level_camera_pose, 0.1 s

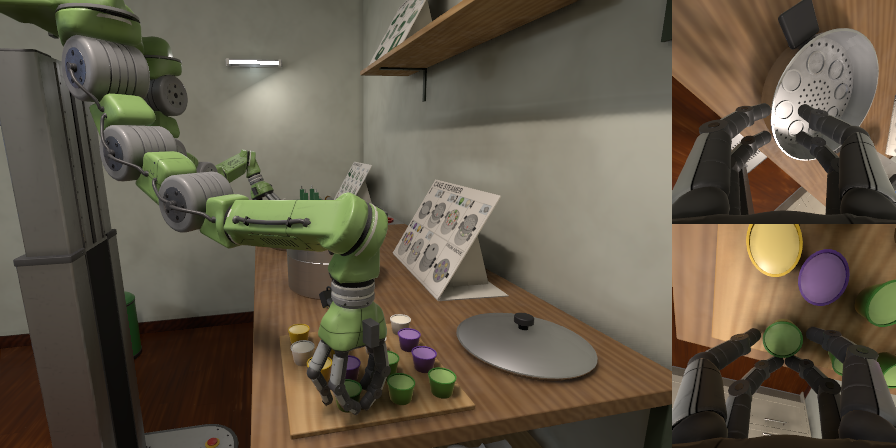R 19 364 493, 0 100 0, 86 0 51, 50, tips 18 -33 147, 18 33 147, -18 8 147, -18 -8 147. L -267 298 1540, 39 91 -15, 85 -41 -32, 29, tips 18 23 146, 18 -23 146, -18 -23 146, -18 23 147. Base. Camera 1242, 0 21 98, 100 2 0
R505591373500600500586500551050t500500500i500500500m500500500r500500500 L433575635539591485585459468029t500500500i500500500m500500500r500500500 B500500500

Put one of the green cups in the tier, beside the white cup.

R505591373500600500586500551046t500505500i500496500 Li500501500r500500499
